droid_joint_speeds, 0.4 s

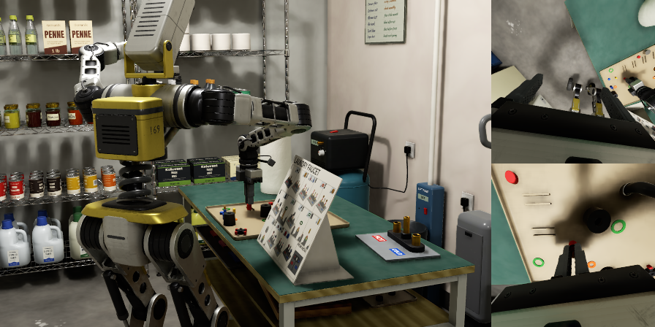R joints 79 29 -107 90 -100 68 99, 448 -116 56, 0 0 -100, -57 -82 0, 8. L joints 125 38 -112 71 -65 99 -149, 511 264 409, 0 0 -100, 2 -100 0, 110. Torso joints 390. Base. Camera -1358 -988 581, 88 43 -19, 44 -90 -2

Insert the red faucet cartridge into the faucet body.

[0.23, 0.52, 0.05, 0.41, 0.11, 0.15, -0.17, 1.00, 0.00, 0.00, 0.00, 0.01, 0.00, -0.01, 0.00, 0.00, 0.003, 0.000, 0.000, 0.000]
